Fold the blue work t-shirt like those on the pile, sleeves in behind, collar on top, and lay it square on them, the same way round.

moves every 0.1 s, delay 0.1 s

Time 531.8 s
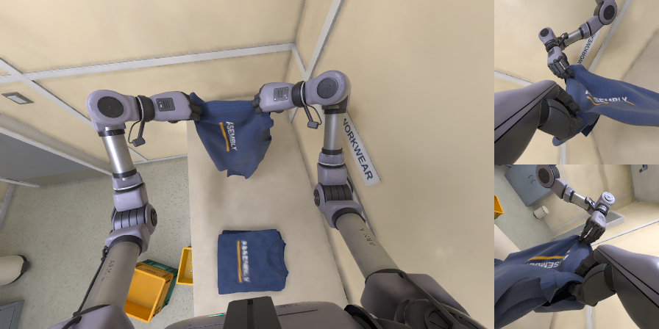C568 R511616345477586545403479490001t516542623i521558625m505557624r489551621l471552609e563629274 L451616339514586549403521490000t517454621i522440626m505443626r489448622l471448609e416628257

R502499500494498504500 L496499500494505486500
R502499500494498504500 L496500500494505486500
R502499500494498505500 L496500501494505485500i498528487l500501500
R502500499494498505500 L496500500494505485500
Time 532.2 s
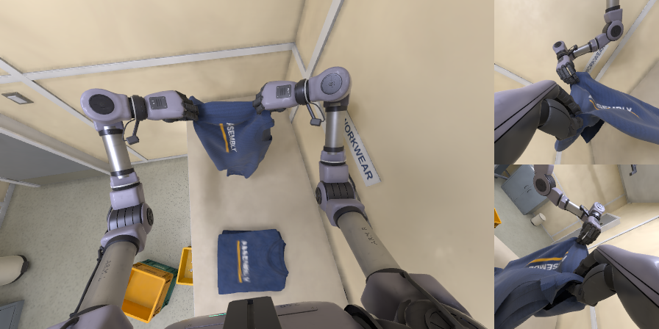C568 R511615345471588537404473489001t516542623i521558625m505557624r489551621l471552609e564628275 L451616338534586539408539494000t516454621i522441626m505442626r489449622l471448609e414627257

R501500500494498505500 L496501500494505485500
R501500500494498505500 L496501500494505486500
R501500500494498504500 L497501500493505486500
R502500500494498504500 L497501500493505486500
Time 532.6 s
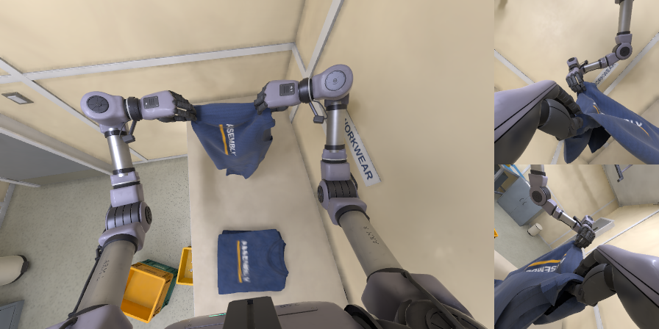C568 R511615344462589527407464489001t516542623i521558625m505557625r489551621l471552609e565627276 L450616338557578526420560496000t516454621i521441626m505442626r489449622l471449609e414625259

R502500500493498505500 L497501500494505486500
R502500500493499505500 L497502500494505486500
R501500500494499504500 L497502500494505486500i498528486
R501500500495498504500 L498502500494505486500
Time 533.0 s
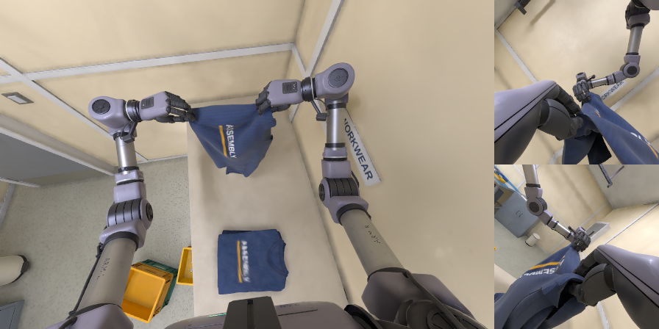C568 R512615344456588518410457491001t516542623i521558625m505557625r489551621l471552609e566626277 L449616337573567515433574496000t516454621i521441626m505442626r489449622l471449609e415624261

hold
R501500500499500501500 L500500500499501498500
hold
hold
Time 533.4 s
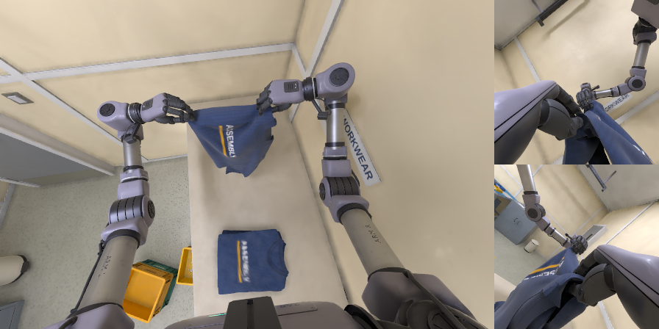C568 R512615344452587513412453491001t516542623i521558626m505557625r489551621l471552609e566625278 L449616337581558509442582494000t516453621i521441626m505442626r489449622l471449609e416623262

hold
hold
hold
L499500501500500499500
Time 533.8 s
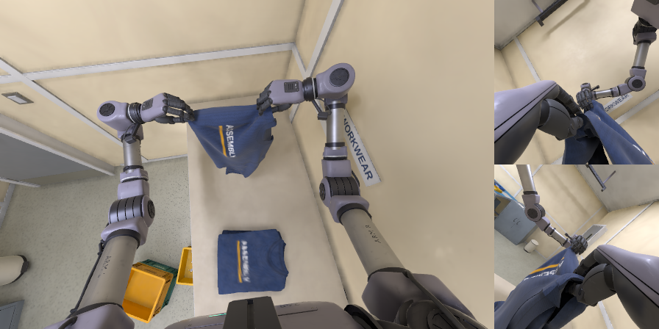C568 R512615344452587513412453491001t516542623i521558626m505557625r489551621l471552609e566625278 L449616337581558508442581494000t516453621i521441626m505442626r489449622l471449609e416623262

hold
L500500500
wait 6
R500501500 L500501500
R500506500e500506501 L500506500e500506500
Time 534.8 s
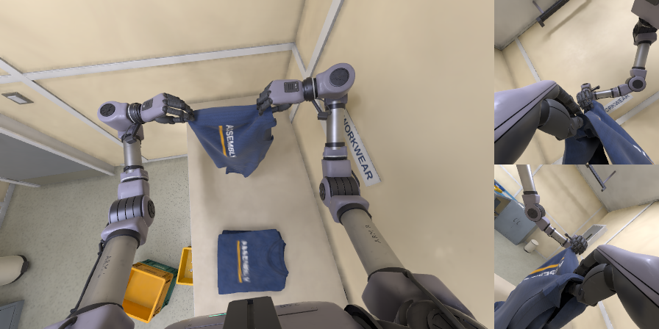C568 R512616344452587513412453491001t516542623i521558626m505557625r489551621l471552609e566625278 L449616337582557508443582495000t516453621i521441626m505442626r489449622l471449609e416623262

R500514500e500514501 L500514500e500515500
R500521500e500520500 L500521500e500520500
R500525500e500522499 L500525500e500521499
R500525500e500522499 L500525500e500521499
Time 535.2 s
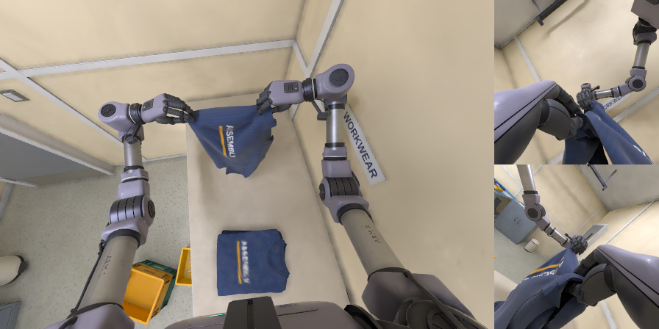C568 R512616344452587513412453491001t516542623i521558625m505557625r489551621l471552609e566624277 L449617337582557509443582495000t516453621i521441626m505442626r489449622l471449609e416622262

R500520500e500520500 L500520500e500520500
R500519500e500520501 L499519500e499520500
R500520500e500520501 L499519500e499520500
R500519500e500520501 L500519500e500520500
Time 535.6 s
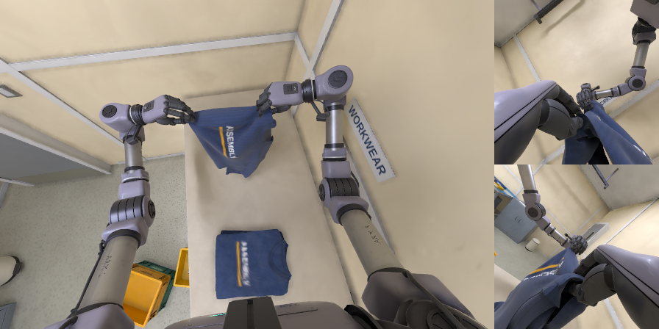C568 R512617344452587513412453491001t516542623i521558625m505557625r489551621l471552609e566626277 L449618337582557508443582494000t516453621i521441626m505442626r489449622l471449609e416624262

R501514500e500517503 L500514500e499519501
R501506500e500510503 Le499512501
hold
R500499501500500500500
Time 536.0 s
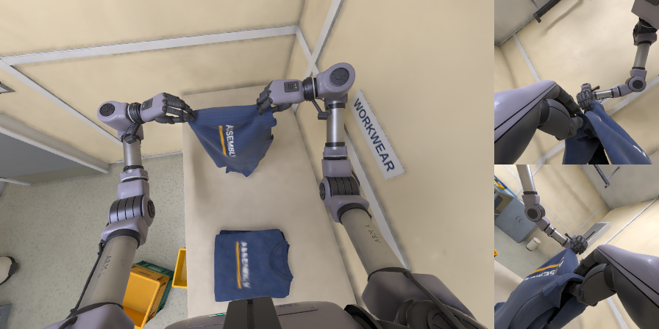C568 R512615344452587513412453491001t516542623i521558626m505557625r489551621l471552609e566625278 L449615337582557508443582495000t516453621i521441626m505442626r489449622l471449609e416623262

hold
hold
hold
hold
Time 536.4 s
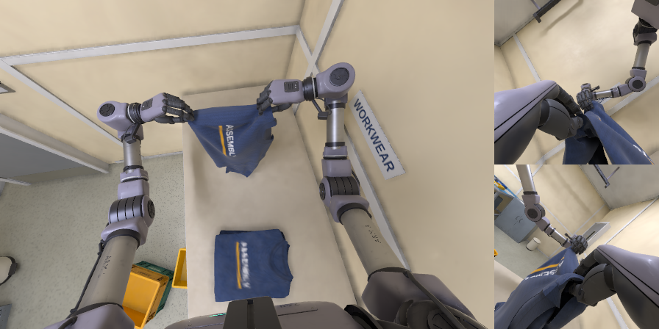C568 R512615344452587513412453491001t516542623i521558625m505557625r489551621l471552609e566625278 L449616337582557508443582494000t516453621i521441626m505442626r489449622l471449609e416623262

B497500500
B489501499
B479501498
R500501498 B470502497
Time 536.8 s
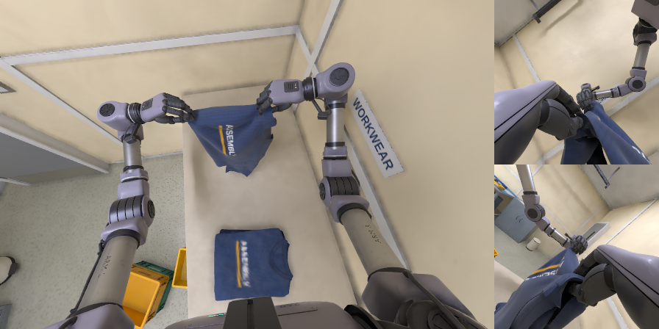C568 R512615344452587513412453491001t516542623i521558625m505557625r489551621l471552609e566625278 L449616337582557508443582495000t516453621i521441626m505442626r489449622l471449609e416623262

B462502497
B454503496
B446503495
B442503495
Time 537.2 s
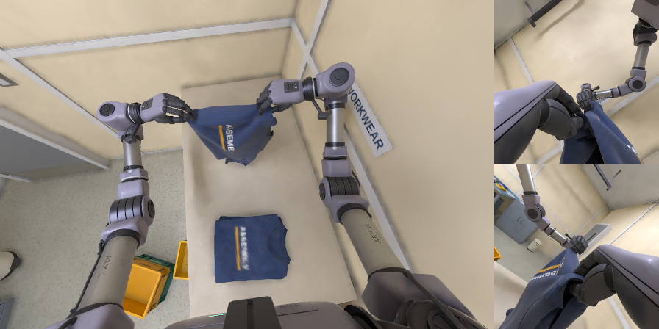C568 R512616344452587513412453491001t516542623i521558625m505557625r489551621l471552609e566625278 L449616337582557508443582494000t516453621i521441626m505442626r489449622l471449609e416623262

L500500501 B436503494
B435504494
B433504494
B433504494
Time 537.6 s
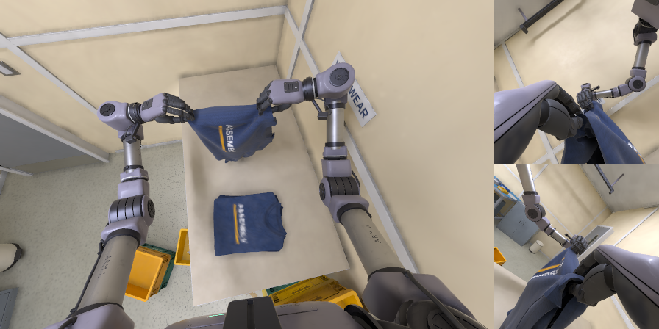C568 R512615344452587513412453491001t516542623i521558625m505557625r489551621l471552609e566625278 L449616337582557508443582494000t516453621i521441626m505442626r489449622l471449609e416623263

B434504494
B437504494
B441503495
B446503495
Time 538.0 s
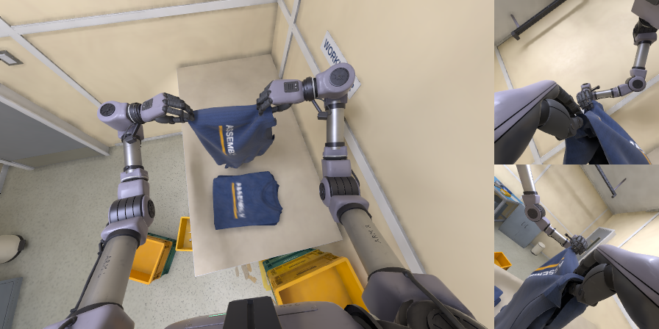C568 R512615344452587513412453491001t516542623i521558625m505557625r489551621l471552609e566625278 L449616337582557508443582494000t516453621i521441626m505442626r489449622l471449609e416623263

B451503496
B460502497
B468501497
B477501497
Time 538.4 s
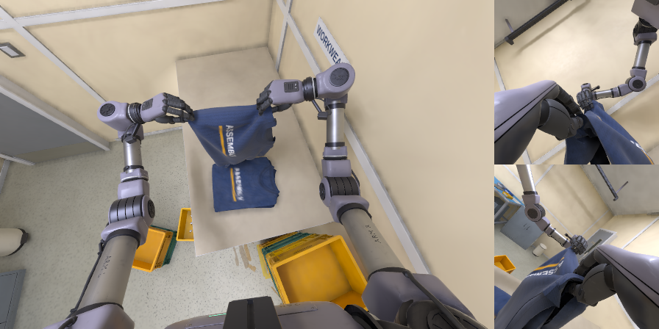C568 R512616343452587513412453491001t515542623i521558625m505557625r489551621l471552609e566625278 L449616337582557508443582494000t516453621i521441626m505442626r489449622l471449609e416623262

B486501499
hold
hold
hold
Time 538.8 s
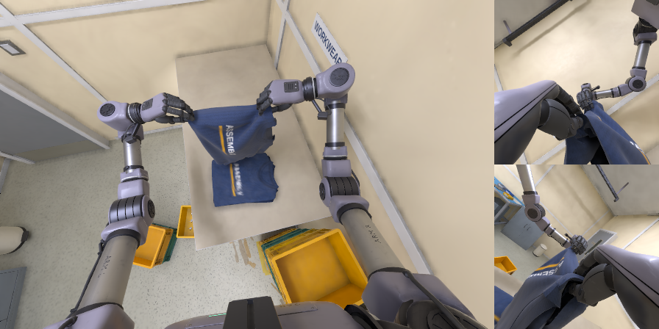C568 R512615344452587513412453491001t515542623i521558625m505557625r489551621l471552609e566625277 L449616337582557509443582494000t516453621i521441626m505442626r489449622l471449609e416623262

hold
hold
hold
hold
